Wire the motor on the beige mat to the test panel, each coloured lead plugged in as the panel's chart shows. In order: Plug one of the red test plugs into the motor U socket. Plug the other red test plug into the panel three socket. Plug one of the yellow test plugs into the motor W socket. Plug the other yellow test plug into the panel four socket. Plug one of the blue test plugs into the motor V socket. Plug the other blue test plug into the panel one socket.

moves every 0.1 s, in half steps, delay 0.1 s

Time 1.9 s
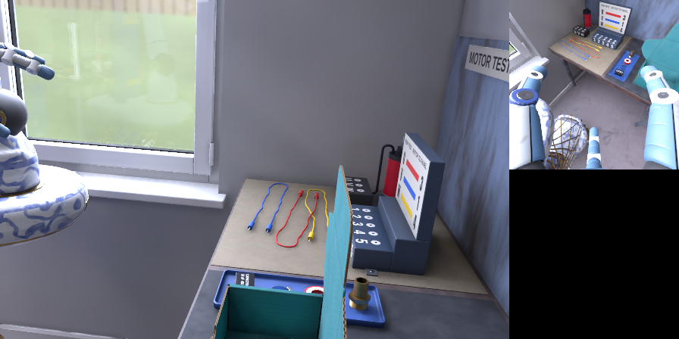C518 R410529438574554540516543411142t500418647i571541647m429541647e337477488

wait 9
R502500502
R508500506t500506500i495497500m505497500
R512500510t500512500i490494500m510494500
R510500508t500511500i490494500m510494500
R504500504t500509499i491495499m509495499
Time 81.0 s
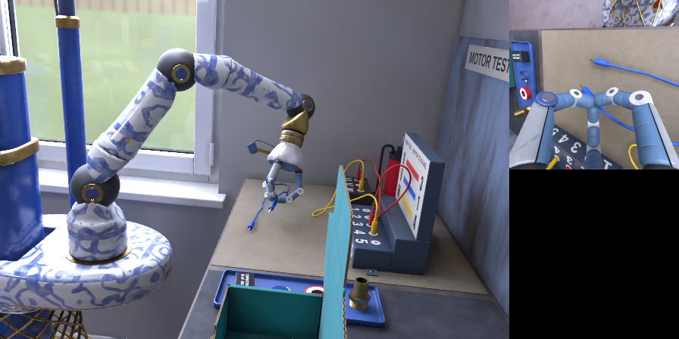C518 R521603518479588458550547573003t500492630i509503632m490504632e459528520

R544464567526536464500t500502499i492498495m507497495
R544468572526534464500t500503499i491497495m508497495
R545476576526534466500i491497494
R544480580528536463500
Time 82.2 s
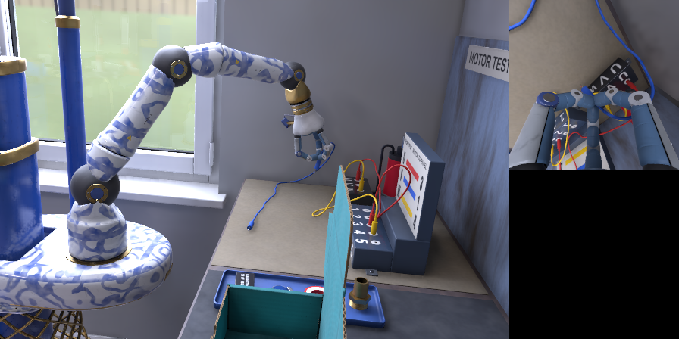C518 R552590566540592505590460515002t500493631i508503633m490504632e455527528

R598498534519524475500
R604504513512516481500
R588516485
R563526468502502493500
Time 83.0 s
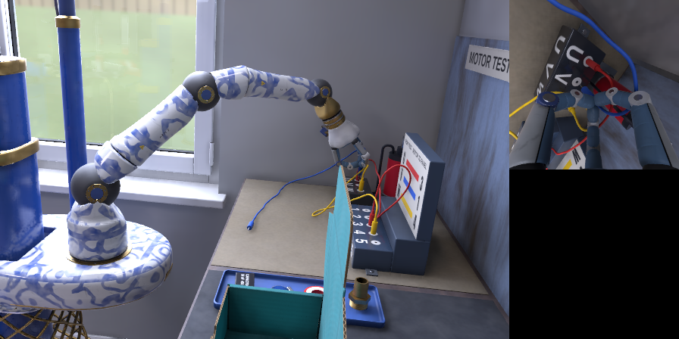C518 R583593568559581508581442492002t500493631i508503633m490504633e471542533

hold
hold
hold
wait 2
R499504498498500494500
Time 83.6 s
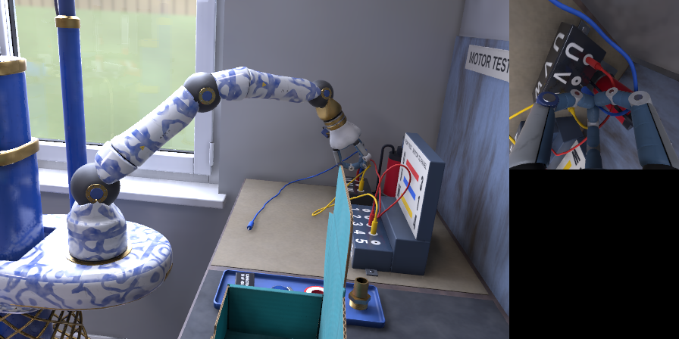C518 R584593567559581508581442492002t500493631i509503633m490504633e471542533

R499510498497500491500
R498512501496500489500
R497512499496500489500
R497510499
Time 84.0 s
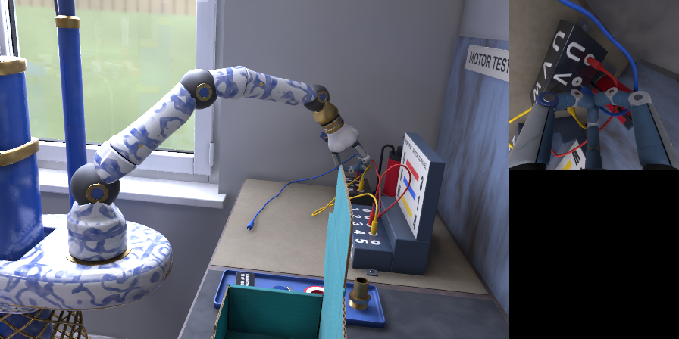C518 R584595567563577506578437494002t500493631i508503633m490504633e469540533

R499508498
R502508499
R500508500
R500512500i492497495
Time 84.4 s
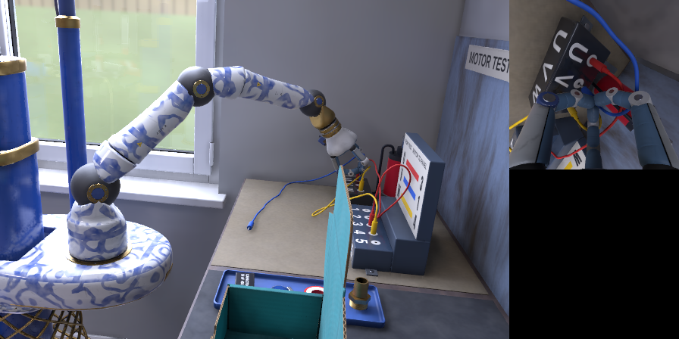C518 R584597567565575505576435494002t500493631i509503633m490504633e468539534

R500514500500500500500t500503499m508497495
R500516500t500503498i490496493m509496494
R500518500i490495493m509495494
hold
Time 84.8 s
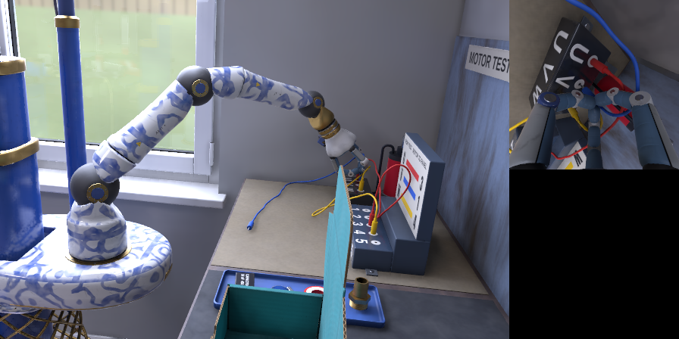C518 R583597567566575506575434494002t500494630i509504633m491506632e467539534

hold
hold
hold
hold
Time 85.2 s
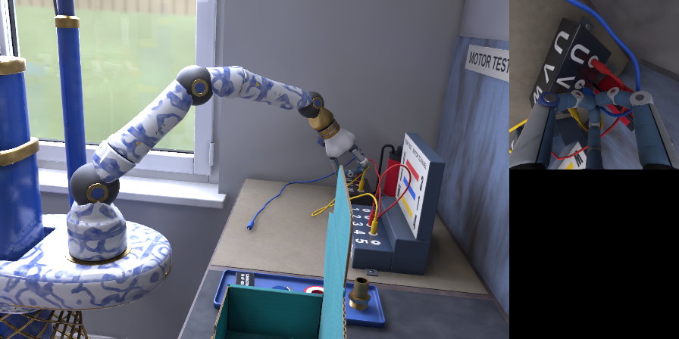C518 R583597567566575506575434494002t500494630i509504633m491506632e467539534

hold
hold
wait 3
R504508499
R504500499
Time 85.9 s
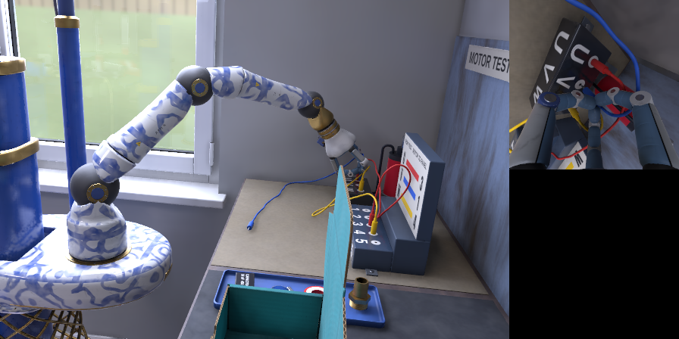C518 R583597567566575506575434494002t500494630i509504633m491506632e467539534

R503492501
R500484500
R500486500t500501500i492497495m506497496
hold
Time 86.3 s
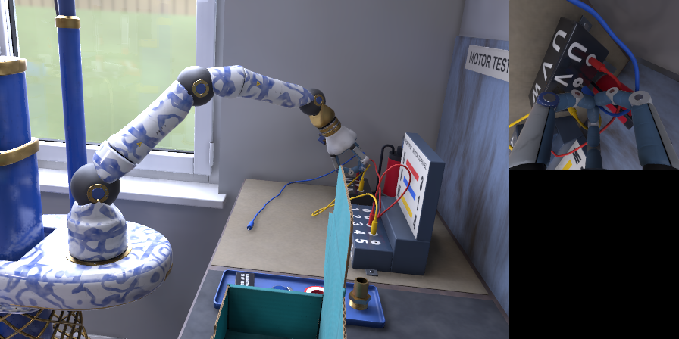C518 R584596567565575505576435494001t500493630i509503633m491504632e467539534

hold
hold
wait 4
R496500501
R492500503
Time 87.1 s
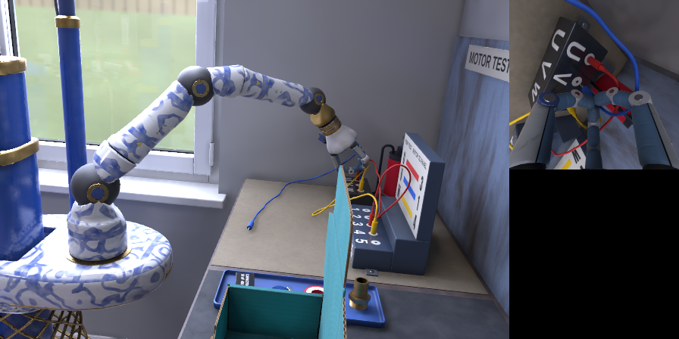C518 R584595567565575505576435494002t500493631i509503633m491504633e467539534

R494502502
R498504501
R500508500
R500510500
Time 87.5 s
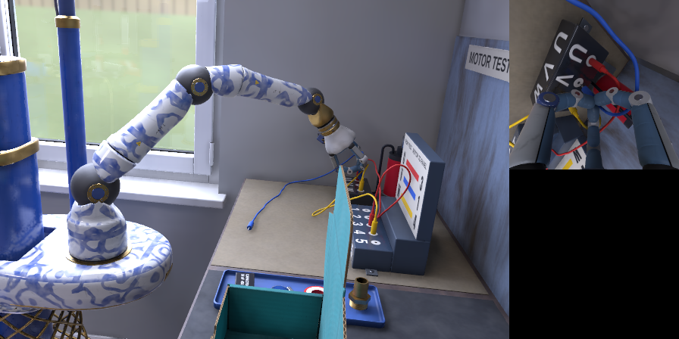C518 R583596567566575506575435494002t500493631i509503633m491504633e467538534

R500510500
R498508501
R498506501
R500506500
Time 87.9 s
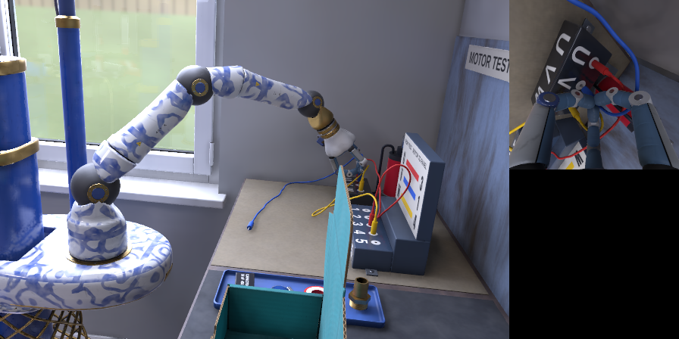C518 R583598567565575505576435494002t500493631i509503633m491504633e467539534

hold
Rt500502499i491497494m507497495
Rt500503498i490496493m508496494
Rm509496494
R500504500
R500510500
R500518500
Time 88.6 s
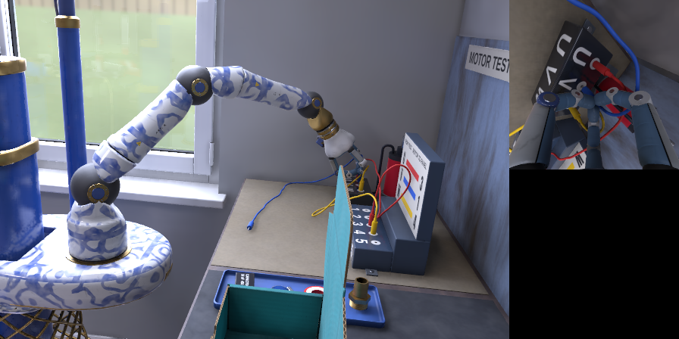C518 R583598567566575506575435494002t500493631i509503633m491504633e467539534

R500522500
R500526500
R501530502
R501530502
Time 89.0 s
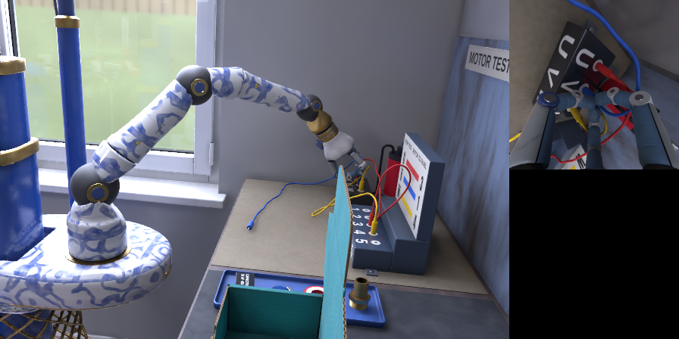C518 R583600567566575506575434494002t500494630i509504633m491505632e467539535

R500528500t500502499
Ri489494493
R503516501
R503508501
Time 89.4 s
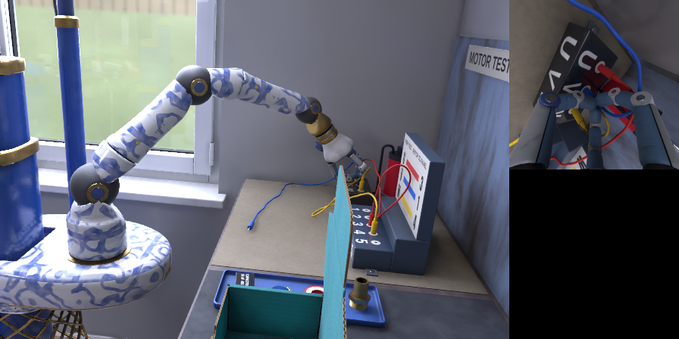C518 R582601567567574506575434494002t500495630i509506633m491508632e467539535

R503498501
R500492500
R500492500
Rt500503498
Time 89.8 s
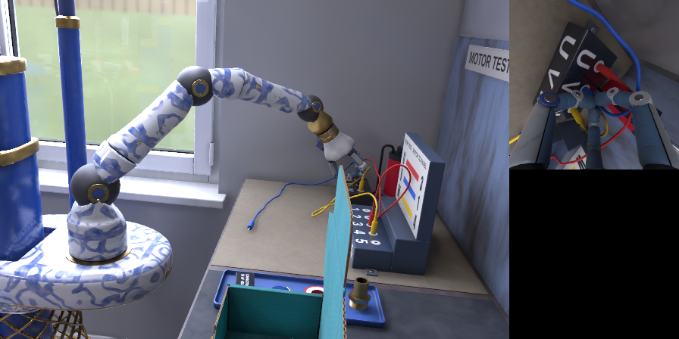C518 R583601567565575505576435494001t500494630i509504633m491505632e467539535

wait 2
Rt500502498i491497493m508497494
Rt500496500i497501496m502500497
Rt500490502i505505499m495504499
Rt500488503i508507500m493506500
Rt500491502i509507501m492506501
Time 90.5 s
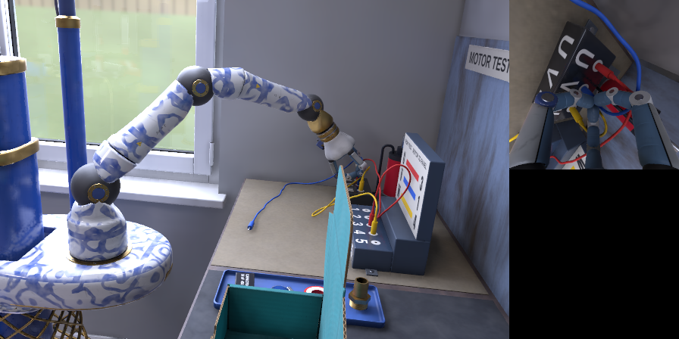C518 R583600567566575505576435494003t500491630i509503633m490504632e467539535

R500500500t500496500i505503500m493505501
hold
Ri501501500m496503500
R491496499
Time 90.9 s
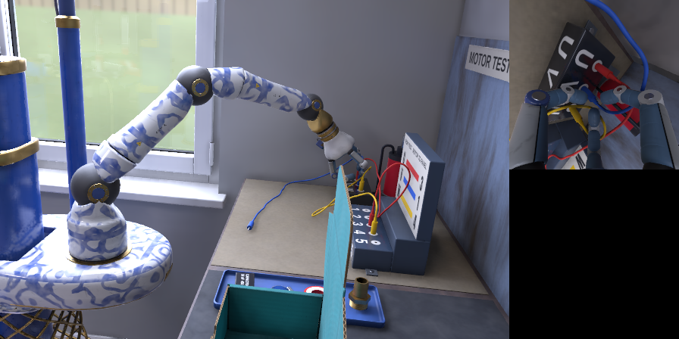C518 R583600568566575506576435494022t500481633i516509632m483510632e467539535

R478488497m498501501
R461476497497496503500m499501501
R449466494492490509500m500500501
R442462490485480518500m502499500
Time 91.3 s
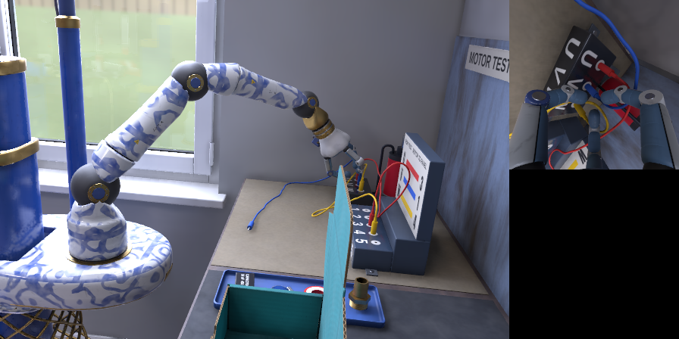C518 R578597567565576506576435495025t500481632i517510632m481512633e463535534

R439468483477472527500m503498500
R432478468475468532500
R420488451473466532500i500499500
R412494439473464532500
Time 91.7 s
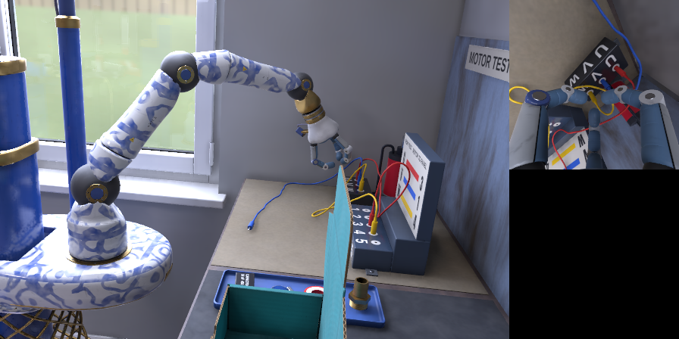C518 R564591563551586505584449518023t500481632i517510632m483510633e458530528

R413500439471464533500
R417504442471466533500
R419506443472466535500
R419506441470464536500
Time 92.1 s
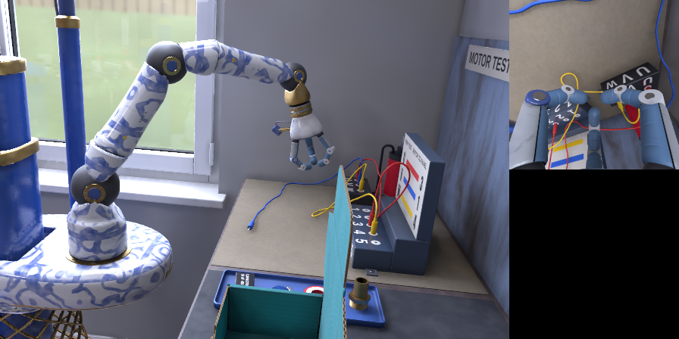C518 R546591551530595496584475548022t500481632i517509632m484510633e452524522

R420506441470464536500
R417506442471466533500
R414508441471466533500
R416512440471466533500
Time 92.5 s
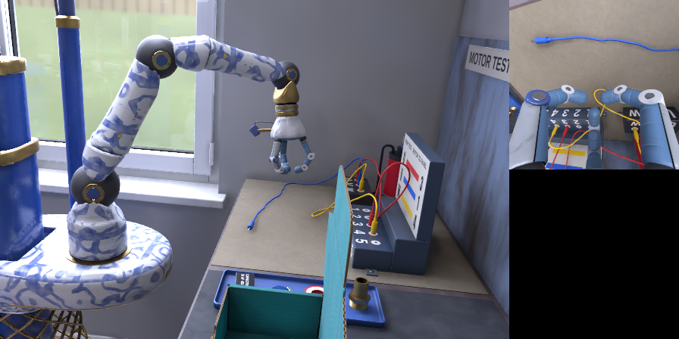C518 R528593538510598481570506571022t500481632i517509632m484510633e446521519

R423520442471466533500
R436532450472464535500
R457542462470464536500
R476556472472468531500
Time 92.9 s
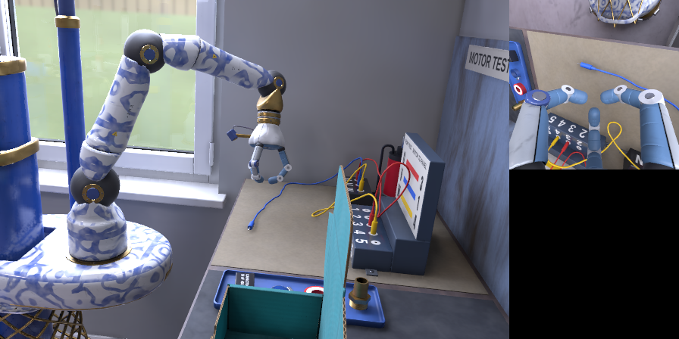C518 R511597526496593462545535582022t500481632i517509632m484510633e441519518

R489564480476472527500
R495562485483480518500
R497552491492490509500
R497530492
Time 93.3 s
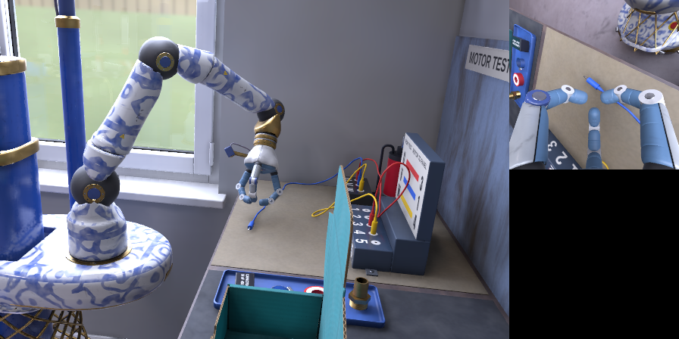C518 R507608521488583446521555581022t500481632i517509632m484510633e449523521

R499512496
R499504498500500500500
hold
hold
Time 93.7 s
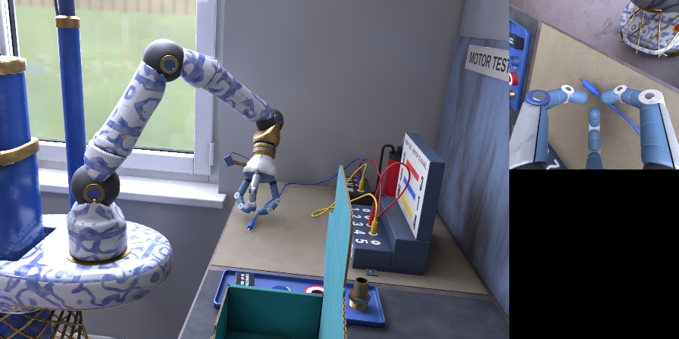C518 R507614519488582444518557580022t500481632i517509632m484510633e451524522

R499500498
R498502494
R496506493
R496506493
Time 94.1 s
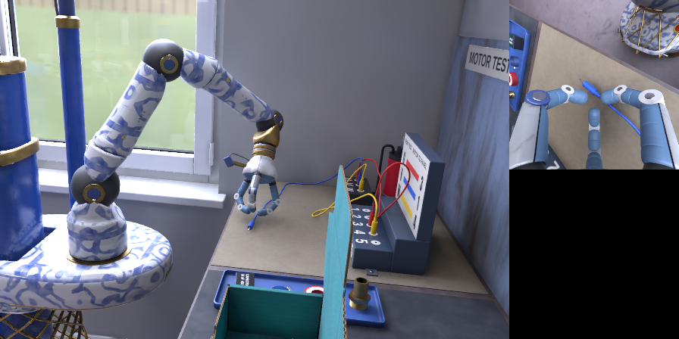C518 R507614519488582444518557580022t500481632i517509632m484510633e451524522

R497506492500498500500
R497506492
R496508493
R496508493
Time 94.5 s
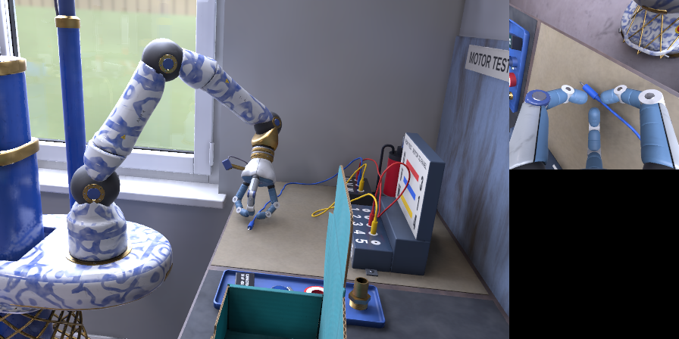C518 R506616517488582444517557580022t500481632i517509632m484510633e450523521

R496506493
R498506494
R500508494
R502508495498500501500
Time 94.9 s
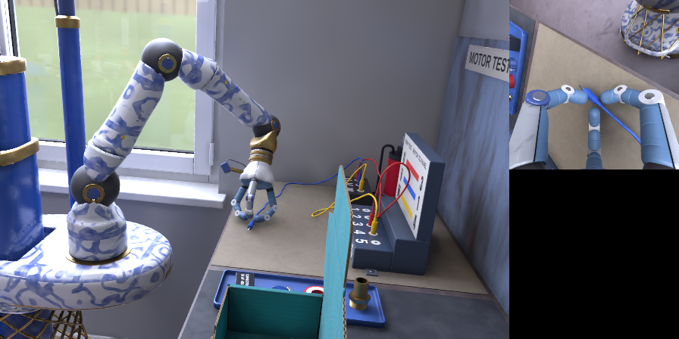C518 R505617516488582444517557580022t500481632i517509632m484510633e450523521

R503508497
R503510497
R503510497
R499498498
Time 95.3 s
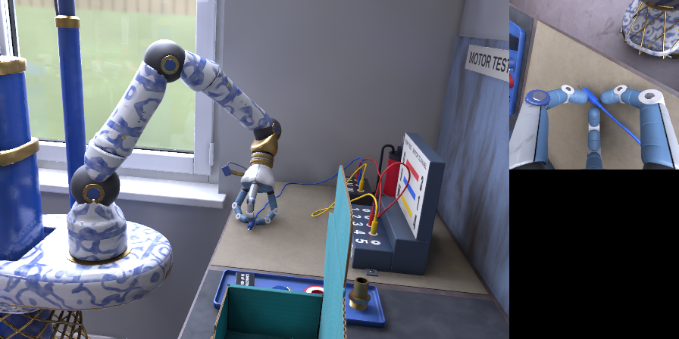C518 R506619515488582444517558580022t500481632i517509632m484509632e451524521

Rm499501501
hold
hold
hold
hold
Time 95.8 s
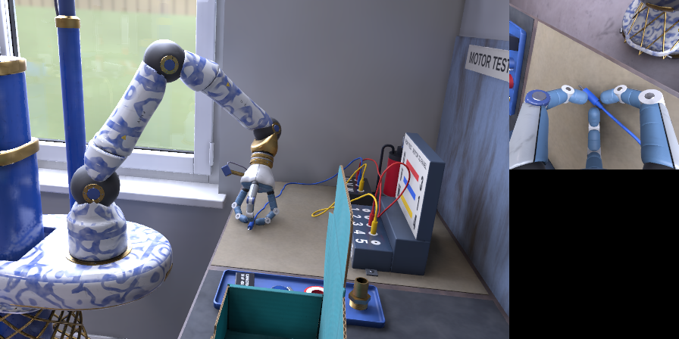C518 R506619515488582444517558580022t500481632i517509632m484509633e451524521

R502502499t500503500i497499500m503498500
R502504499t500505500i496498500m504498500
Ri496498500m504498500
Rt500504500i496498500m505498500
Rt500504500i496498500m505498500
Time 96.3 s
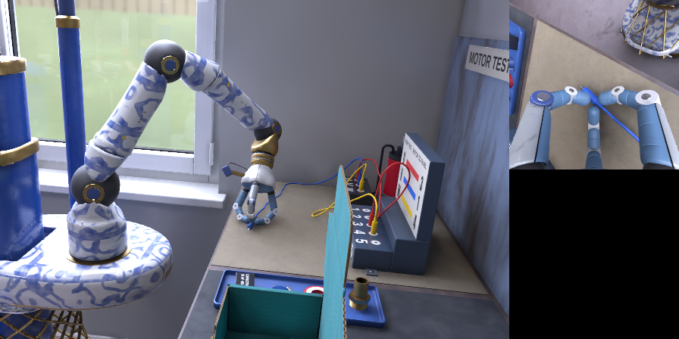C518 R506619515488582444517558580014t500486632i513507632m487507633e452524521

Rt500504500i496498500m505498500
Rt500504500i496498500m505498500
Rt500500499i497499498m503499498
Rt500501498i495497495m506497495
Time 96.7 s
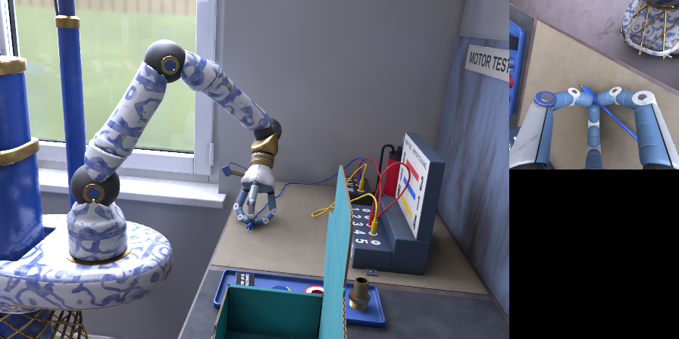C518 R506619515488582444517558580008t500489632i511506634m489505634e452524521

R499500498m505498495
R499494498t500503499i495497497m505498497
R499486498i494498497
R500476500t500503500m506498497
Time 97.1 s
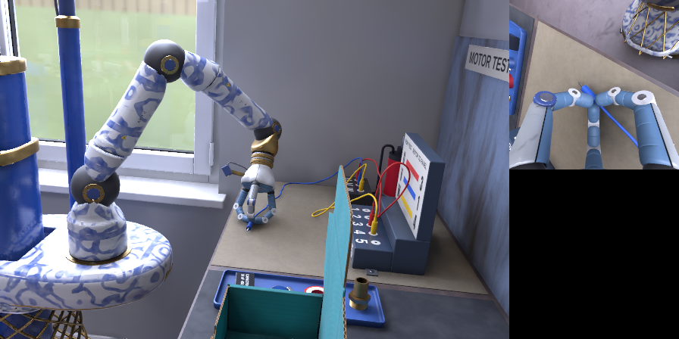C518 R506618515488582444517558580005t500490631i510505632m491504632e451524521

R500468500i492497495m507497495
R500456500t500503498m508497494
R500450500t500503498i491496495m509497494
R500468500m509497494
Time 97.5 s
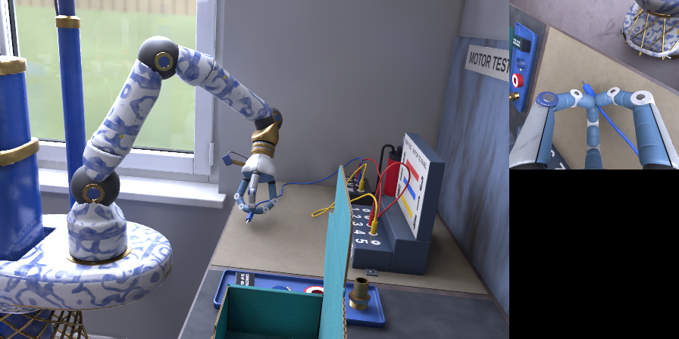C518 R506610515488582444517558580002t500493630i510504632m491503632e448522520

R500488500
hold
R500500500t500503499m510497494
R500496500502502499500
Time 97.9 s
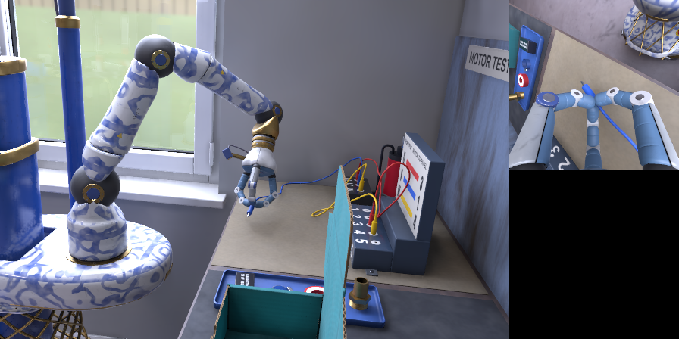C518 R506607515488582444517558580002t500493630i509504632m491503632e447521520

R500474500506508492500
R501448497511516483500
R506430498519524476500t500504498i491496494
R515422499522530471500
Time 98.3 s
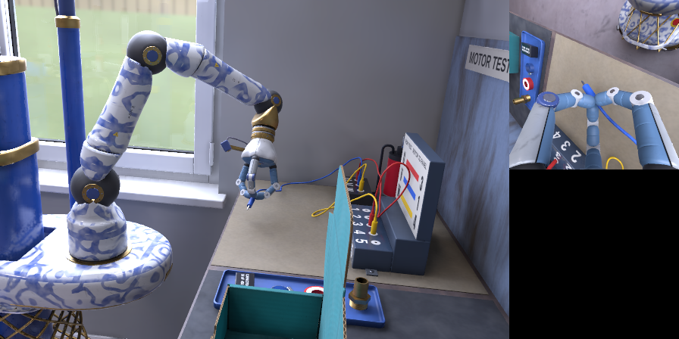C518 R506602515490585448525553581002t500493631i509504633m491503633e443520518

R529428499523532469500
R547440501525534468500
R566458503525534468500
R582472504524534466500
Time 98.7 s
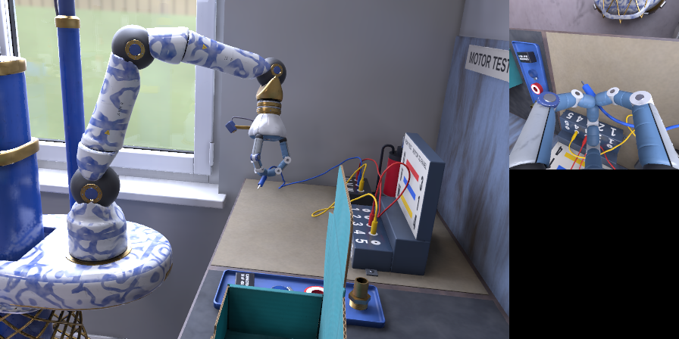C518 R515586515502595468557526578002t500493631i509504633m491503633e435517515

R592482504524532466500
R597488505524534466500
R599492506524534466500
R602492507524534466500
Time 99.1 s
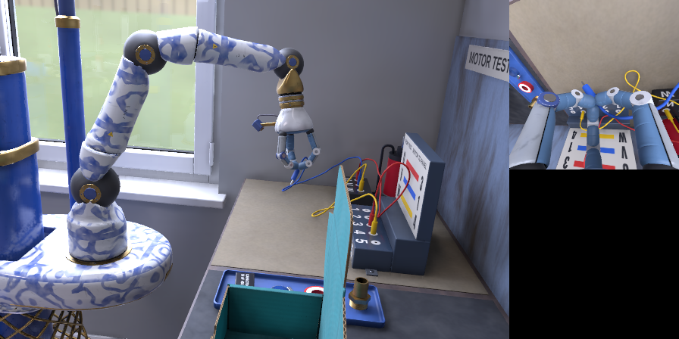C518 R535582517518597482578497562001t500493631i509504633m491503633e442519514

R602490507526532464500
R602492507526532464500
R602492507524534464500
R602498507524534464500
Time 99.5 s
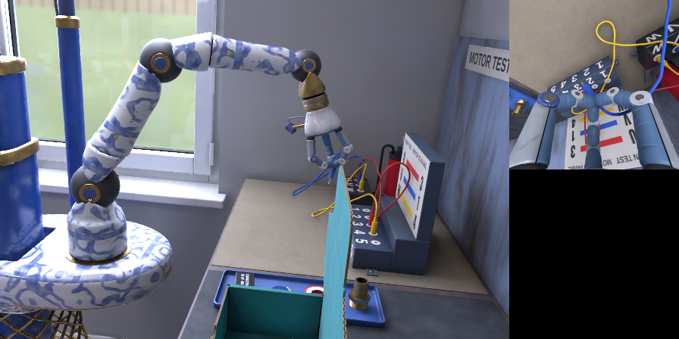C518 R557580518539592492586467538001t500493631i509504633m491503633e451523513

R587514506526532464500
R569534504524532466500
R546552503520528472500
R528560501516520478500
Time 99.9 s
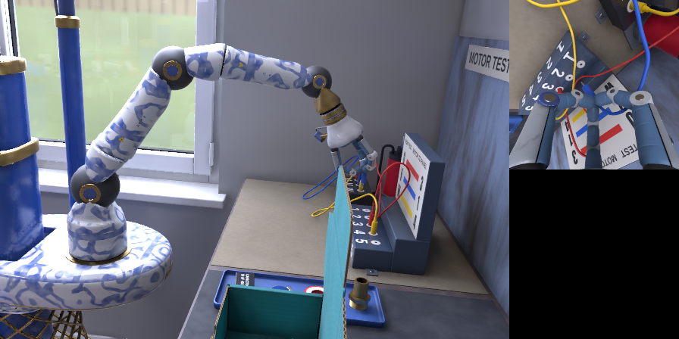C518 R575583519558581496581443509001t500493631i509504633m491503633e457527514

R516554499508510487500
R511542501502504495500
R505524502
hold
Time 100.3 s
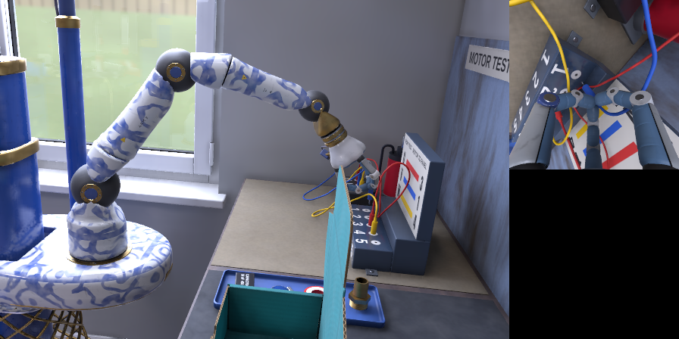C518 R579593519564577496577436500001t500493631i509504633m491503633e459528516

hold
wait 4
R496506501
R492510503
R494510502
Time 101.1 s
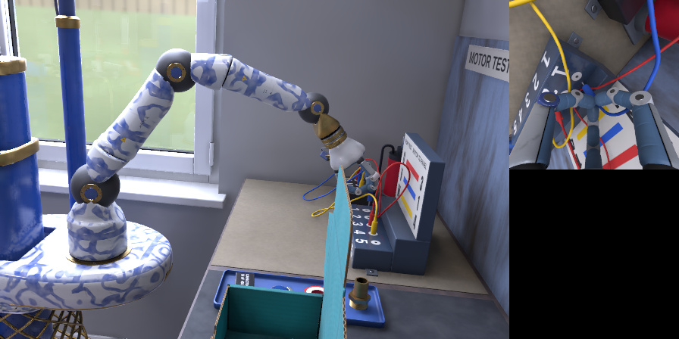C518 R578594520564577496577436500001t500493631i509504633m491503633e459528516

R498508501
R500510500
R498510501
R498510501
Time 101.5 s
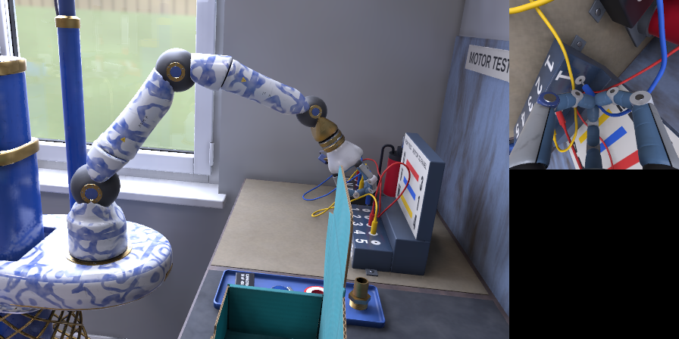C518 R578596520564577496577436500001t500493631i509504633m491503633e459528516

R500508500
R502506499
R500506500
hold
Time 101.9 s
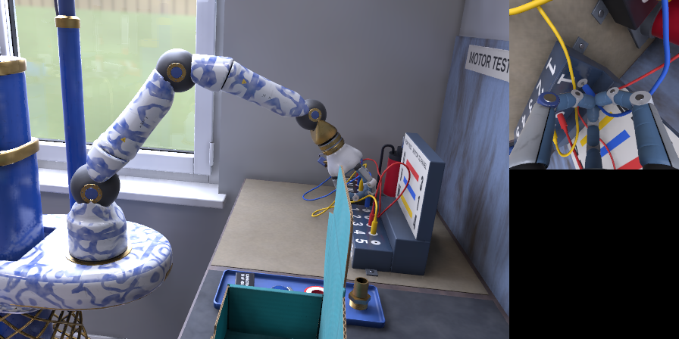C518 R578598520564577496577436500001t500494631i509504633m491503633e459528516

hold
hold
R500510500
R500518500
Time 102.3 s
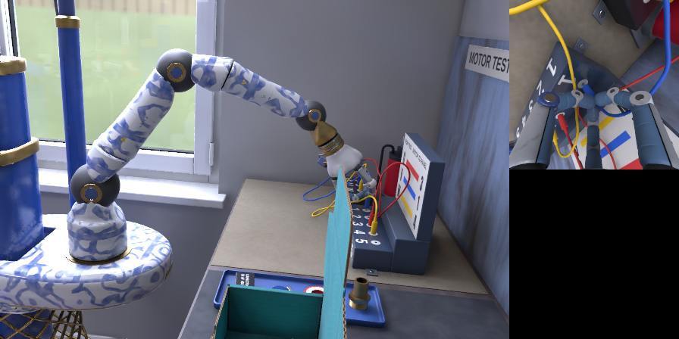C518 R577598520564577496577436500001t500494631i509504633m491503633e459528516

R500522500
R500524500
R500526500
R500528500
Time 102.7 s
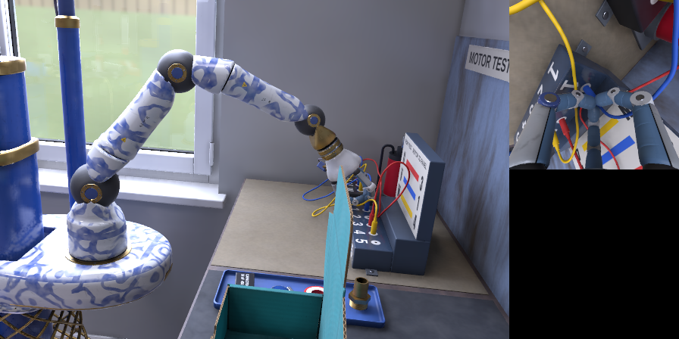C518 R577601520565576496576435500002t500495630i509505633m491505633e460529516

Rm511494493
hold
R502516499
R502506499
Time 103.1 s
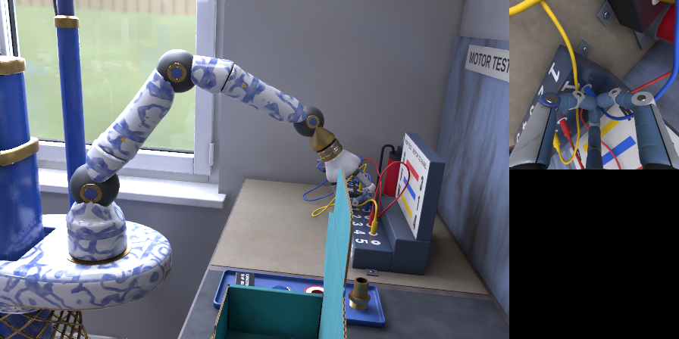C518 R577601520565576496576435500002t500496629i509507632m491506632e460529517

R503498501
R503490501
hold
R500494500i490496493
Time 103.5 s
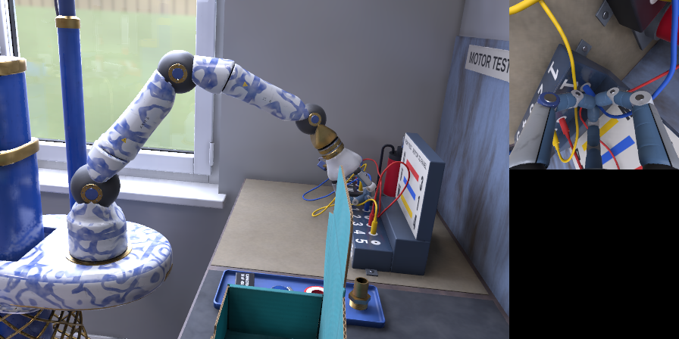C518 R577601520564577496577436500001t500494631i509504633m491504633e460529516

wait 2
Rt500502498i492497494m509496493
Rt500497500i498500497m503500496
Rt500490502i505505499m495505499
Rt500488503i508506500m492507500
Rt500491502i508506501m491507501
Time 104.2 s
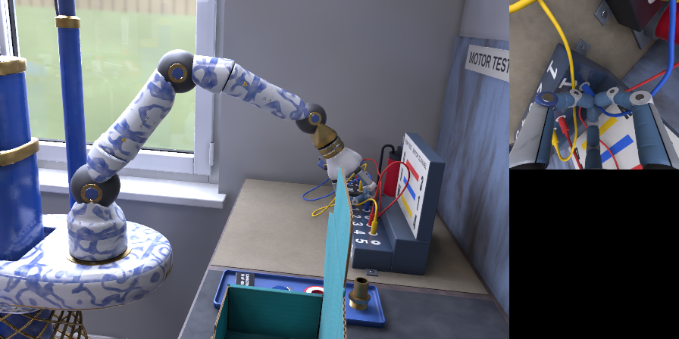C518 R578600520564577496577436500004t500490631i510504632m491504632e460529516

Rt500496500i505503501m495503500
Ri501501500
hold
R492496501
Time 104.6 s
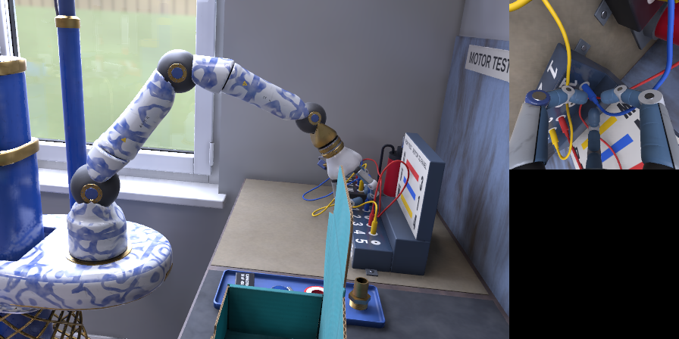C518 R578600520564577496577436500022t500481632i517509633m483510632e460529516

R477488501
R461476503
R450466502499500504500
R436452505499500511500t500494500i505503500m495503500
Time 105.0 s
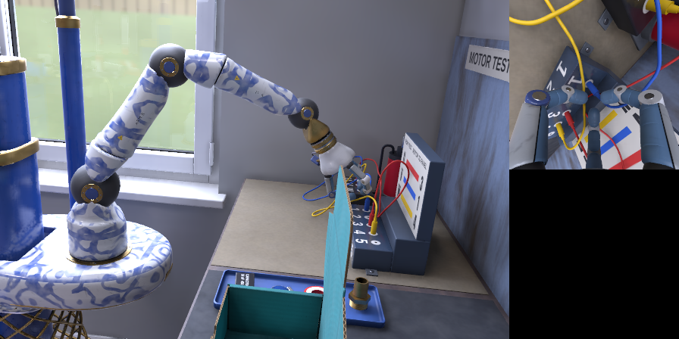C518 R572596520564577496577436500022t500481632i516509633m483510632e455526516

R425438509502500518500t500488501i510506500m491506500
R417428511503500520500t500486504i514508505m487508505
R416422514501500521500t500486508i516509511m485509511
R420424515500500519500t500486512i514508513m488506512
